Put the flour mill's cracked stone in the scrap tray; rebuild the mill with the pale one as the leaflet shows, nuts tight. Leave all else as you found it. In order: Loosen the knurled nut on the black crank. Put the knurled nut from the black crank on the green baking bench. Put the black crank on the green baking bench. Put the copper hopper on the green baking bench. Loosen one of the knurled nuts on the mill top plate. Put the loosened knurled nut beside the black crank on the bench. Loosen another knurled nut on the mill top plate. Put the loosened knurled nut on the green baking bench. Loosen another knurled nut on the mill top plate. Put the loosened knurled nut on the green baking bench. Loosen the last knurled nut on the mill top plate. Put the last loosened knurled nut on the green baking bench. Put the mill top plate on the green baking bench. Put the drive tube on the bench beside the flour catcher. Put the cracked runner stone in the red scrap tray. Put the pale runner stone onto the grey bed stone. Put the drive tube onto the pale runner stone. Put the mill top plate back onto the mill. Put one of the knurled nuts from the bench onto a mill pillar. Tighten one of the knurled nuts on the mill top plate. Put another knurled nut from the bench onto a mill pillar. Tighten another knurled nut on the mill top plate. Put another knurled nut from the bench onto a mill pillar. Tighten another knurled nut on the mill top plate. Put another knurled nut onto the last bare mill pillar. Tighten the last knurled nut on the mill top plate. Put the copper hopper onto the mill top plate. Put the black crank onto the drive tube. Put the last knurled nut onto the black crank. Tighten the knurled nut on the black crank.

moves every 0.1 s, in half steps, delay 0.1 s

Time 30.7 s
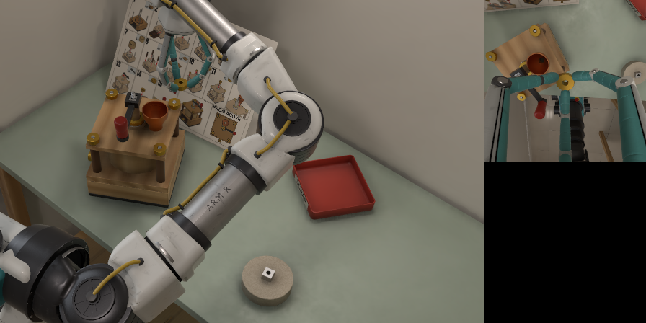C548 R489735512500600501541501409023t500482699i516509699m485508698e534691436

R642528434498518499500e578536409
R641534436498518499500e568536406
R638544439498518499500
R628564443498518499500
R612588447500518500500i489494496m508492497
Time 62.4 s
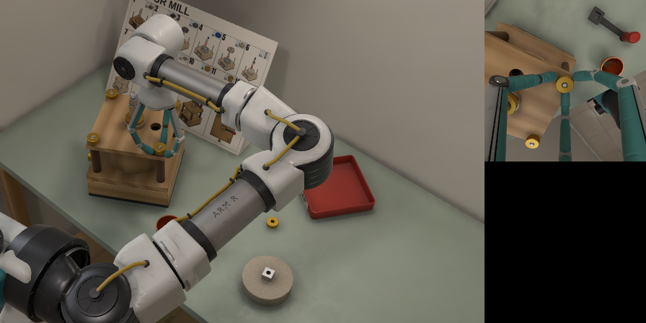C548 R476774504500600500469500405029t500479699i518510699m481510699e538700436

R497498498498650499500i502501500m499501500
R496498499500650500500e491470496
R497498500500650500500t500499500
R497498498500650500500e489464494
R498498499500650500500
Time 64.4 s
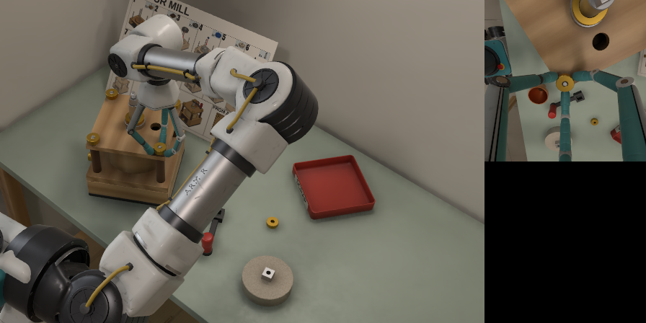C548 R476774504500600500591500542026t500480699i517510700m484509700e525672432

R498498499500356500500t500512496i485490494m516491494
R498498499500352500500t500512496i485489494m516492494e530550507
R498496499500350500500
R497496498500350500500e521540506
R497496498500350500500i485489493
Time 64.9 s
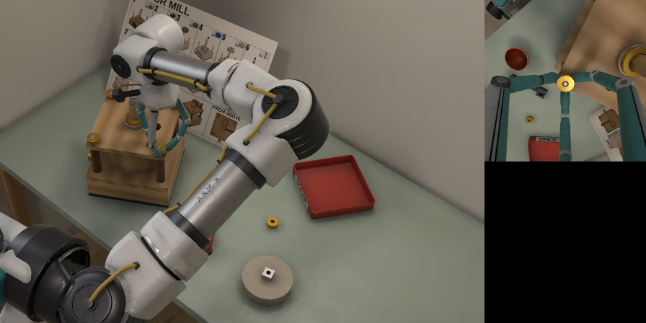C548 R476774504500600500510500600022t500482699i515510699m486508699e531682433

R497496498500350500500i485488493e516536505
R497498498500350500500
R498496499501350498500
R498496499501350498500e515538504
R498496499501352498500
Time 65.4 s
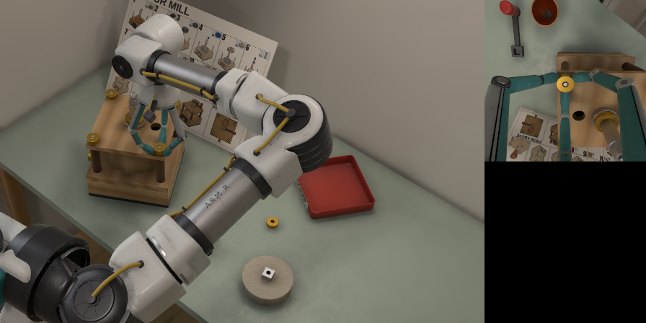C548 R475774504500600500414500552022t500483698i515510699m485508699e535690435

R498496499498352499500e508528506
R498498499498350499500
R500496497500350500500i486488494m516493494e506528505
R500496497500350500500
R500496497500350500500e509528502
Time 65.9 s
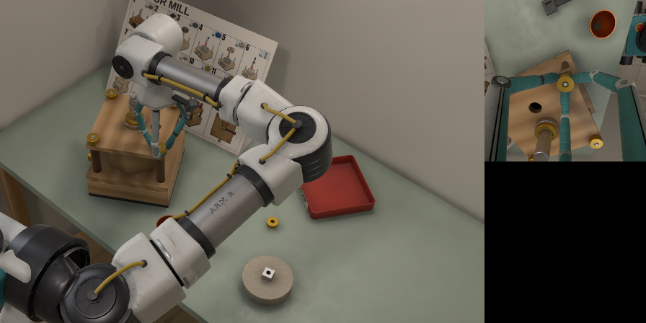C548 R475774504500600500416500446022t500483698i515510699m485508699e537697436

R498498499501350498500
R498496499501350498500e505524504
R498496499500352500500
R500496500500360500500
R500498500500400500500
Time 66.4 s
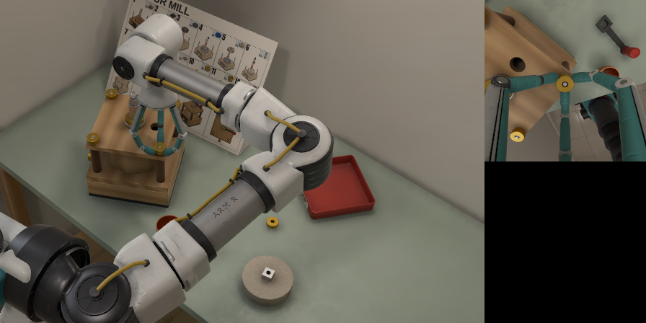C548 R475774504500600500513500401022t500482699i515509699m485508699e538703437

hold
Ri487488494m517494494
hold
hold
R498496499500498500500t500509497i490491496m512495496e498492499
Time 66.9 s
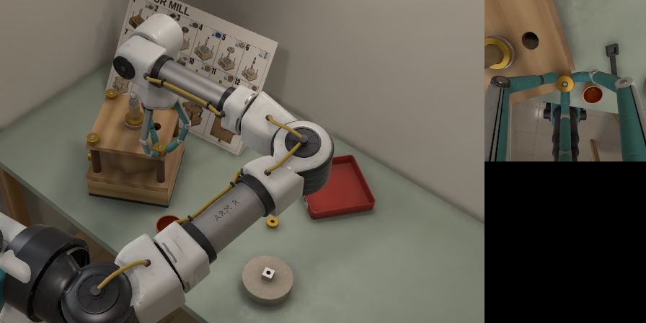C548 R475774504500600500554500416022t500482699i515509699m485509699e538706437

R498496499500506500500t500503499i497497499m504498499
R498496499501548498500t500499500i500501500m499500500
R500498500501598498500t500499500i501501500m499501500
R499498502500632500500t500499500i501501500m498501500e498480496
R497498500500646500500t500498500i502501500m498500500
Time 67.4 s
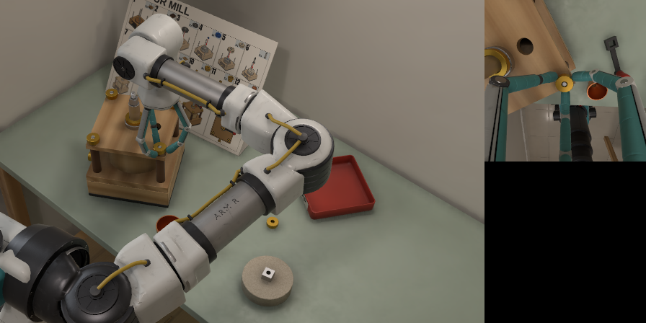C548 R476774504500600500533500405026t500480699i516509699m484510699e538704437

R496498499500648500500i502501500e496474495
R496498499500648500500t500499500
R496498499500650500500t500501500e492472497
R497498498500650500500t500501500i501501500m499501500
R497496500500650500500t500499500e491468496
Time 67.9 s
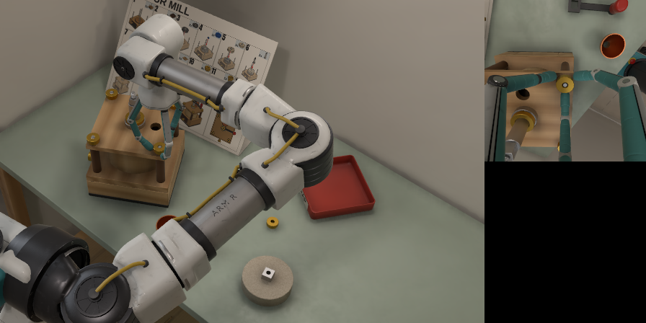C548 R476774504500600500430500428030t500478699i518510699m482510699e537698436

R498498499500648500500i501501500
R497498500500650500500m499501500
R496498499500650500500i501500500e490466493
R496498499500650500500
R498496499500648500500t500499500
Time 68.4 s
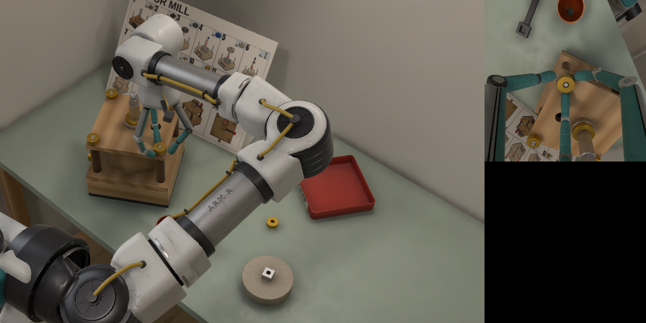C548 R476774504500600500405500532033t500477699i519511699m480512699e535692435

R498498499500648500500e488466493
R500498500500650500500
R496496499500650500500e481462496
R496496499500650500500e479460494
R498498499500650500500
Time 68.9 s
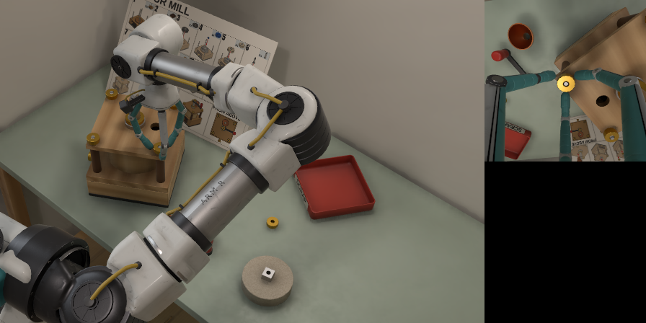C548 R476774504500600500487500599034t500476699i520511699m480512699e532683434

R498498499500650500500e476460495
R498498499500650500500
R496498499500640500500t500501500i498499500m502499500e472458494
R497498500500600500500t500503500i496498500m504498500
R498498499500546500500m504498500
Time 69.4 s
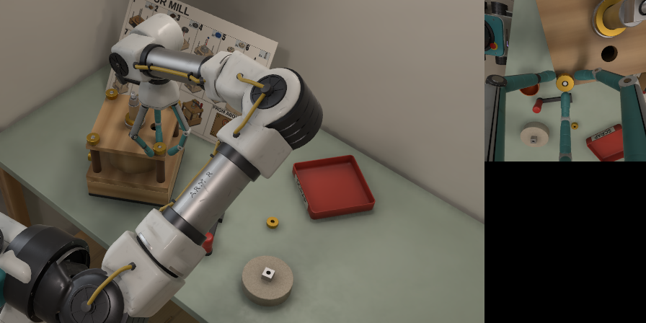C548 R476774504500600500583500556033t500477699i520511699m480512699e526674433

R498498499500470500500t500503500i497498500m504498500
R497496498500408500500t500503500i501500500m503498500e525534504
R497496498500370500500t500503500e529542504
R498496499502356501500t500499501i499499500m501499500
R497498500502352501500t500504499i490494497m508497497e529546504
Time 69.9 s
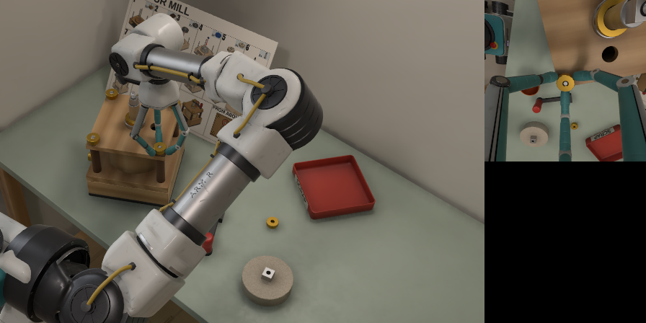C548 R476774504500600499569500572026t500481699i518510699m484509700e528676433

R497498500500350500500t500509497i485492495m514492495
R496498499501350498500t500513495i482489493m518491493e521540506
R497496498501350498500t500512496
R497496498500350500500i484487494m518493494e517542508
R496496499500350500500t500510497i485486494
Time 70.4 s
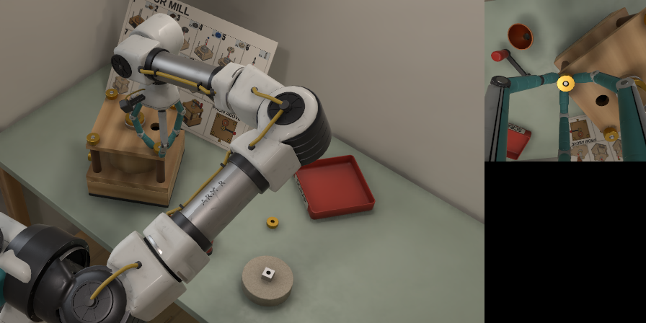C548 R476774504500600500465500594022t500483698i515512699m485506699e533685434

R497496498500350500500i485485494e515536504
R497496498500350500500m519494494
R497494498501350498500e512530504
R497496498500352497500
R498496496501352498500e509532504
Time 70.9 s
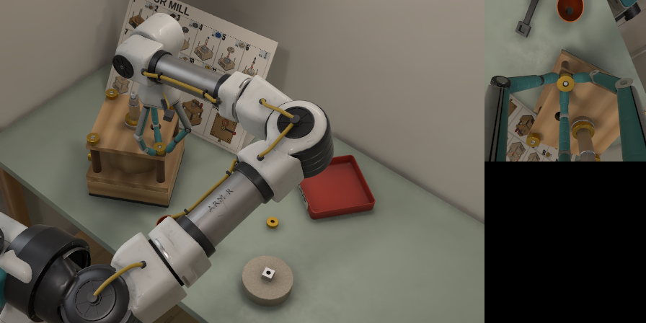C548 R476774504499600500400499509022t500482698i515510699m485507699e536693435

R500496497498350499500
R500496497500350500500e508528503
R500494497500350500500
R500494497501350498500e506524502
R501494498501350498500
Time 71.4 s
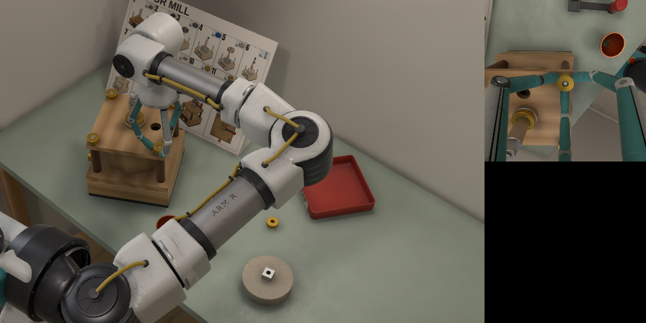C548 R475774504499600500448500415022t500482698i515509699m485508699e538700436

R500494500501352498500e506526502
R500494500500360500500
R500494500500400500500
hold
R500496500501482498500i483490493m518493493
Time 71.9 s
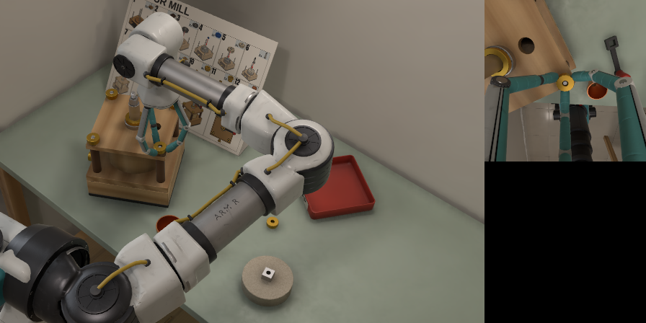C548 R475773504500600500547500412022t500482699i516508699m486508699e538705437

hold
hold
hold
R500478500500518500500i483491493m517492493
R504458498500536500500e499470492
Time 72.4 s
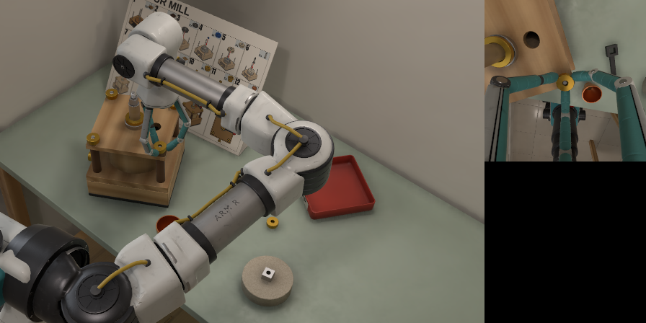C548 R475773504500600500555500416022t500482699i516508699m486508699e538706437

R523440490500562500500e507460478
R548442479500584500500e522454454
R579480462500606500500t500510497i481491493m515491494
R603526450500620500500
R616566445498630499500
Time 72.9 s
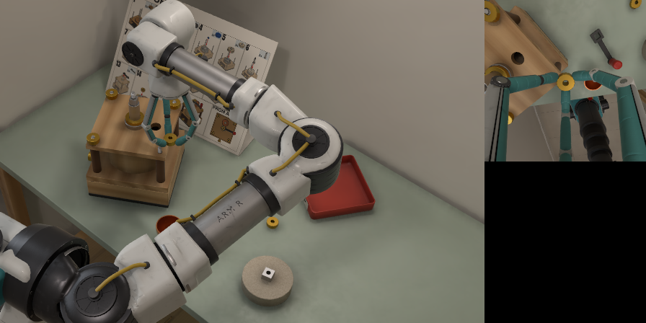C548 R483764501500600500510500401022t500482698i517508699m487508699e542698430

R616586445498632499500e562540407
R612596447498634499500e555540406
R606602449498634499500e548542409
R598608453500634500500
R587616458498630499500
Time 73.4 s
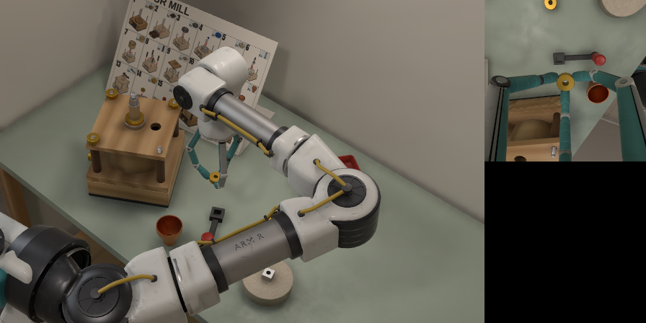C548 R508783489499600500423500437022t500482699i516509699m487508699e555706410

R568618466500620497500
R551612476500608497500e516552465
R530598483501592498500e509544482
R517582490501576498500i480491492m515491494
R506562495501556498500
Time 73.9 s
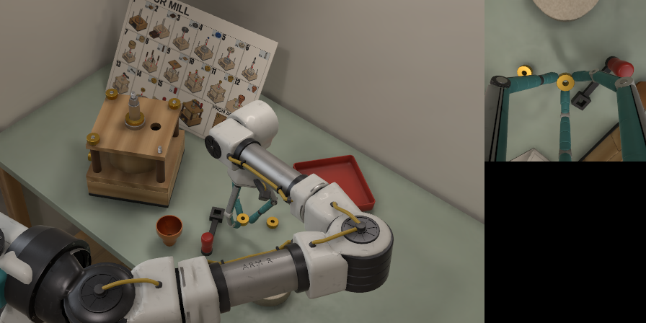C548 R523807482500600500402500519022t500482699i516509699m487508699e559717400

R501542496501540498500
R497524498500522500500
Ri482491493m517492494
hold
hold
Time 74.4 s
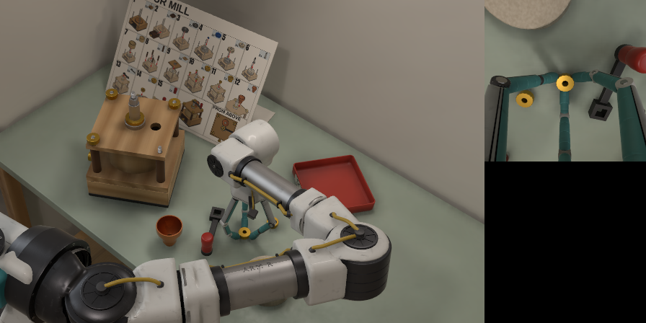C548 R524817482500600500411500546022t500482699i515509699m486507699e560722400

Rt500508498i487493495m513494495
Rt500503500i495498499m504498499
Rt500499500i500501500m499500500
Rt500499500i501501500m499501500
Rt500498500i501501500m499501500
Rm499501500
R498494499t500498500i502501500m498501500
R498474499500504500500t500495500i506503500m493505500
R498446499500512500500t500495500i506503500m493506500
R497412500501532498500t500497500m496504500
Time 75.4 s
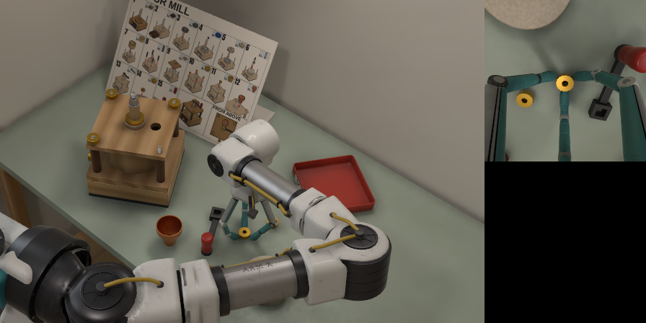C548 R524816482500600500411500546032t500476699i519512699m481509699e560722400

R494386501500552500500e500450487
R489362504500572500500e496436492
R478350506500582500500e490430503
R456350512498588499500e485426516
R433358520498590499500e477428538
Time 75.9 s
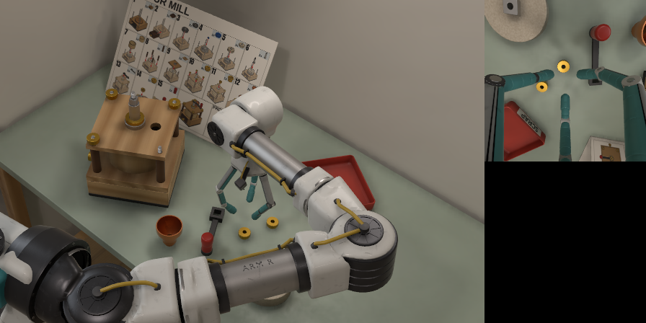C548 R523792482500600501436499577040t500474699i523514699m477513699e559711398

R406378529497590500500
R384398535499590502500e457430570
R367420540499590502500e447430580
R358436543500592500500e437432588
R352450544500592500500e426436592
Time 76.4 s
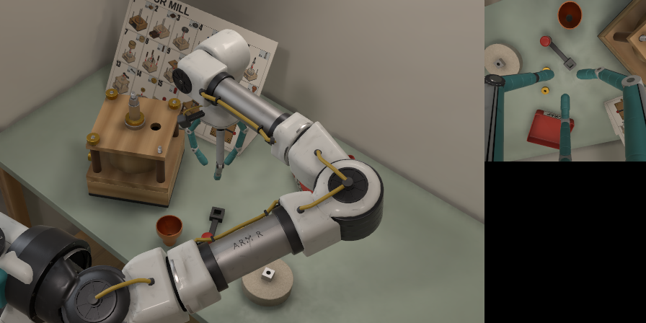C548 R503767489500600500499500600040t500474699i523514699m477513699e551694411

R350454547500592500500e418438589
R351454546502592501500e408438586
R349454544502590501500e401438578
R349460544502590501500e392440574
R351468546502590501500e386446569
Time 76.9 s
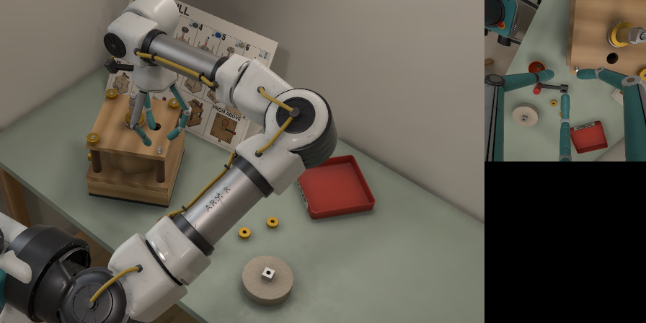C548 R472757499501600500562500578040t500474699i523514699m477513699e532679431

R360492543502586501500e389462564
R375518536502580501500e400478557
R407546528502568501500e422494547
R438562519502558501500e449504534
R466562509502546501500
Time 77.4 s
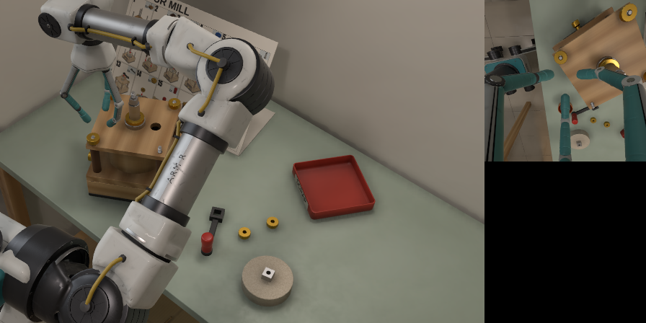C548 R443757508501600500596499527040t500474699i523514699m477513699e508671445

R483552502502534501500
R493532500502520501500
hold
hold
hold
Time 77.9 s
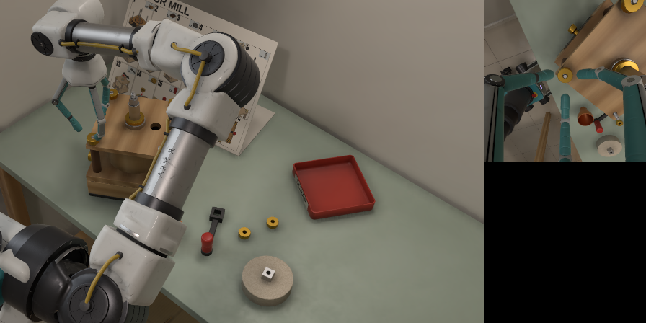C548 R439767509500600500600500504040t500474699i523514699m477513699e504672448

R497518500500532500500
R497536500500560500500
R496546499500556500500e482498507
R496538499500532500500t500502500i499499500m501499500
R497524498t500507500i494496500m506496500
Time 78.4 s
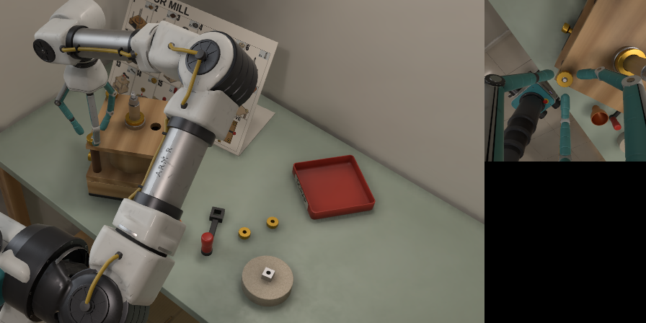C548 R439772509500600500598500479040t500474699i523514699m477513699e503672449

Rt500501500i499499500m501500500
Rt500504499i494496499m506497499
Rt500509497i488493496m512493496
Rt500514496i483490494m517490494
R497498500t500509498i488494496m510494497
